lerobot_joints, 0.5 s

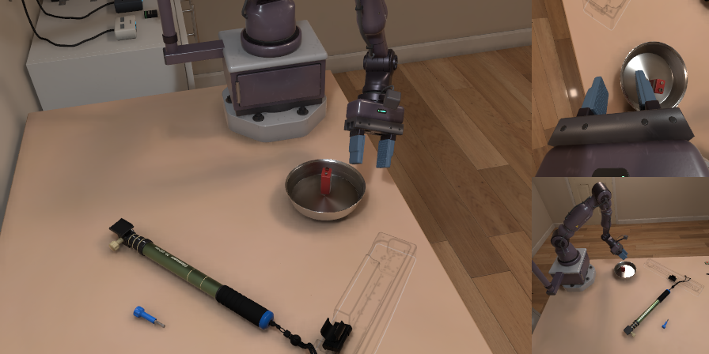R joints -12 49 28 135 -118 63 -38, 319 116 84, 65 -28 -71, -8 -95 31, 44. Camera 1048 -197 730, -74 12 -66, 20 98 -4
{"j1.pos": -12.4, "j2.pos": 49.0, "j3.pos": 27.6, "j4.pos": 135.0, "j5.pos": -117.7, "j6.pos": 63.0, "j7.pos": -38.3, "grip.pos": 47}

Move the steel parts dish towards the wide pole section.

{"j1.pos": -12.2, "j2.pos": 52.9, "j3.pos": 25.4, "j4.pos": 133.6, "j5.pos": -121.7, "j6.pos": 63.7, "j7.pos": -36.2, "grip.pos": 47}
